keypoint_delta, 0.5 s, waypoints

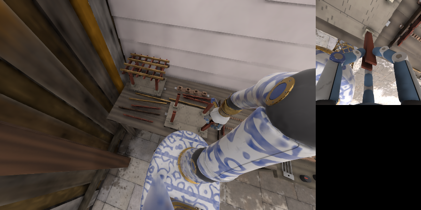R 320 617 224, 0 100 0, 95 0 -30, 19, tips 0 -15 146, 16 9 147, -16 10 147. Base. Camera 824, 0 87 49, 100 0 0

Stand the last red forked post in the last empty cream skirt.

R501519502513500493485500502t500506497i489494495m510495496 B500500500
